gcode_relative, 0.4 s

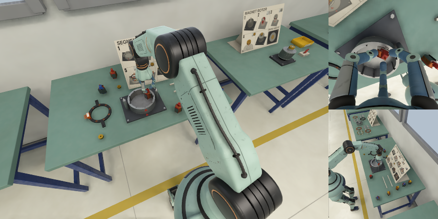R 605 103 95, -6 -2 -100, -83 -55 6, 30, tips 0 -22 147, 20 12 147, -21 12 147. Base. Camera 36 187 698, 53 -18 -83, -32 -95 0

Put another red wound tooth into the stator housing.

G91 G1 X-1.9 Y-1.6 Z26.6 A0.0 B0.0 C0.0 S30.3
